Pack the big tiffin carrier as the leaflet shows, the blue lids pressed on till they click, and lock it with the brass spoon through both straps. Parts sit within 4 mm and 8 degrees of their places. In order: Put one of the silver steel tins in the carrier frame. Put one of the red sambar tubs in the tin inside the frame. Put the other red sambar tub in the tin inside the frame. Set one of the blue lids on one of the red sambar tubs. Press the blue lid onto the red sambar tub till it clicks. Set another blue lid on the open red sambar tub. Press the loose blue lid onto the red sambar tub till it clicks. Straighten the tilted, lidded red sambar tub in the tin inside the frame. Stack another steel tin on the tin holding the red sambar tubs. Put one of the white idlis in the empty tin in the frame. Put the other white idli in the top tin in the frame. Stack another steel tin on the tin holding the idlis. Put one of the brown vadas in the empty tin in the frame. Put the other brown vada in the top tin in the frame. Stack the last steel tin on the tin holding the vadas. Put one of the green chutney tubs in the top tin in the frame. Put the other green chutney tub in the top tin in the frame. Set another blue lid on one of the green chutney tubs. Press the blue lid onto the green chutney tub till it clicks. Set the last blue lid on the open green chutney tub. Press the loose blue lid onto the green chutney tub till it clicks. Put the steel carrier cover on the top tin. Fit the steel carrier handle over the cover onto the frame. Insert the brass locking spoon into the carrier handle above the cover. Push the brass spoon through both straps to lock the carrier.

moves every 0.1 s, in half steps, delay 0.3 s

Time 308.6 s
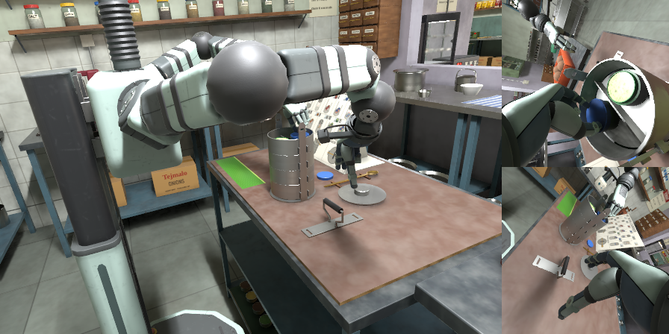C523 R542576405501600500502500600081t513490603i520589604m505590605r492534555e492514338 L528571484525596511456501590019t512483604i513439605m505463563r492466555e455505544

L498520506
L498510506t503497500
L496500505t503502501i500493501
L497490503t503507500i500488500
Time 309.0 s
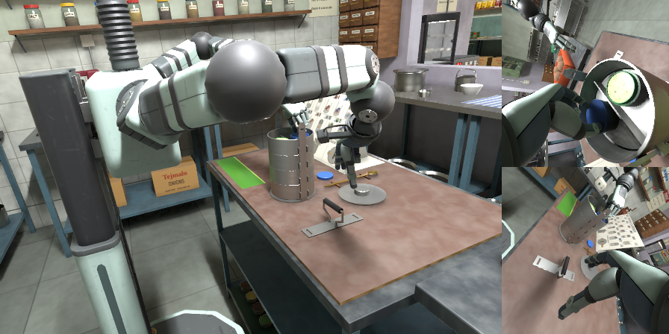C523 R541576405501600500502500600081t513490603i520589604m505590605r492534555e493514339 L528571484526596511456502590020t511484604i512440605m505463563r492466555e456505543

L495484502t502512500i500483500
Lt500514500
Lt499512500i500491500
Lt499509500i500495500
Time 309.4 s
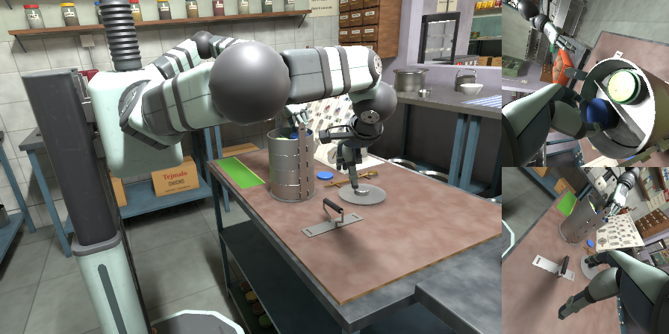C523 R542576405500600500502500600081t513490603i520589604m505590605r492534555e493514338 L529570484524596511456501590027t514487605i513432605m505463563r492466555e455504543

Lt499505500
hold
hold
hold
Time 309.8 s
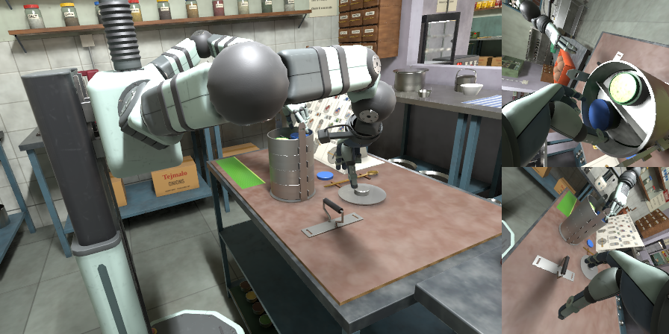C523 R542576405500600500502500600081t513490603i520589604m505590605r492534555e492514338 L528569484524596511456501590047t513501605i513420605m505463563r492466555e455503543

hold
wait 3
L497508501
L496518500
L496522500
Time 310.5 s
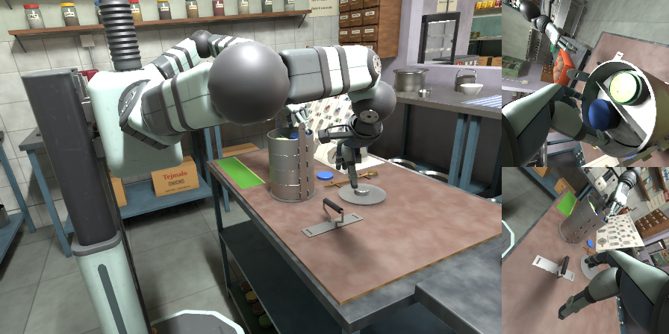C523 R542576405500600500502500600081t513490603i520589604m505590605r492534555e492514338 L528569484524596511456501590048t513502605i513419605m505463563r492466555e455503543

L497518501
L497510501
hold
hold
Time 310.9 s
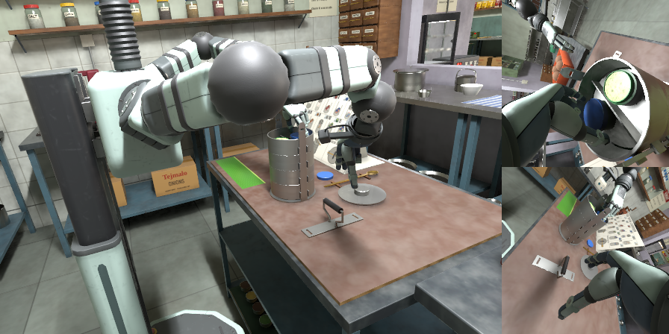C523 R542576405500600500502500600081t513490603i520589604m505590605r492534555e492514338 L528573484524596511456501590048t513502605i513419605m505463563r492466555e455505544

Lt500497500i500504500
L497500501t500496500i500506500
hold
Lt500497500i500506500
Lt500497500i500506500
Lt500497500i500506500
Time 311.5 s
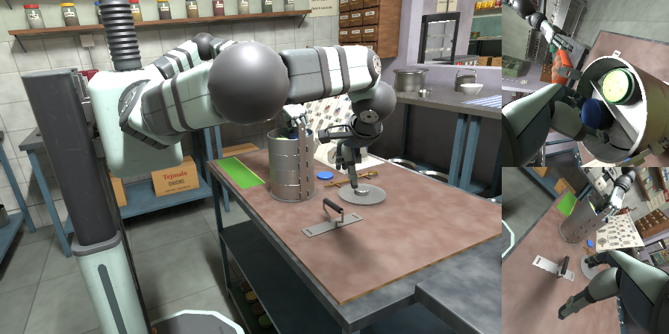C523 R542576405500600500502500600081t513490603i520589604m505590605r492534555e492514338 L528574484524596511456501590044t513500605i513422605m505463563r492466555e456505544

Lt500497500i500506500
Lt500497500i500505500
Lt500499500i500503500
Lt500492500i501509499m500500498r500500498
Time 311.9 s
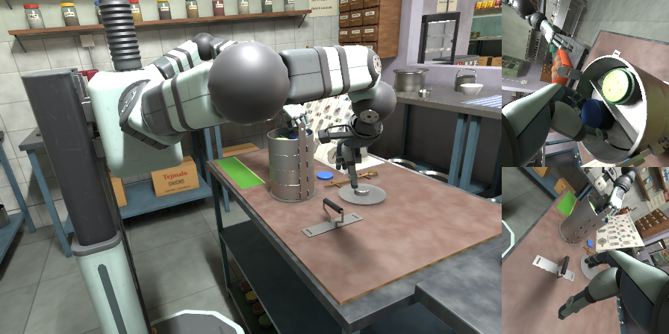C523 R542576405500600500502500600081t513490603i520589604m505590605r492534555e492514338 L528574484524596511456501590038t513497605i513429605m505463563r492466555e456505544

Lt500484499i501515498m500500497
Lt501482499i502517498r500500497
Lt501481499i502518498m500500497
Lm500500497r500500498
Li501518497r500500498
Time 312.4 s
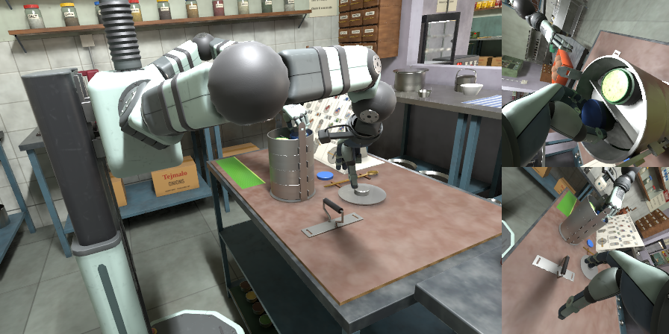C523 R542576405500600500502500600081t513490603i520589604m505590605r492534555e492514338 L528574484524596511456501590035t513495605i513432605m505463561r492466554e456505544

Lm500500497r500500498
hold
Lt501481498m500500498r500500498
L497488501m500500498r500500498
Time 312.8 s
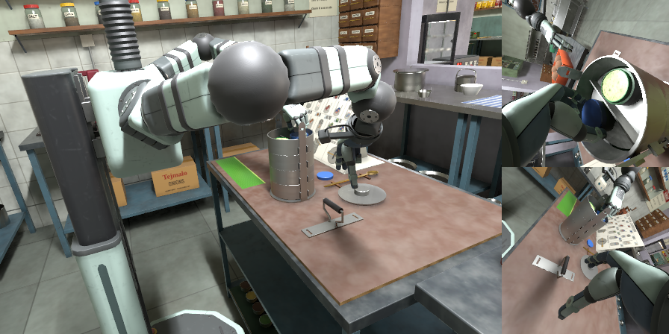C523 R542576405500600500502500600081t513490603i520589604m505590605r492534555e492514338 L528574484524596511456501590034t513495605i513432605m505463557r492466551e456505544

L497472501
L497460501
L495456502m500499498r500499499
L495466502
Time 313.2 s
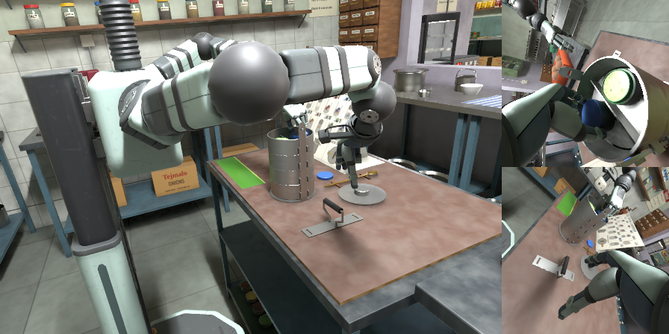C523 R542576405500600500502500600081t513490603i520589604m505590605r492534555e492514338 L528572484524596511456501590034t513495605i512432605m505463555r492466549e456505543

L497484501
hold
Lr499499499
hold
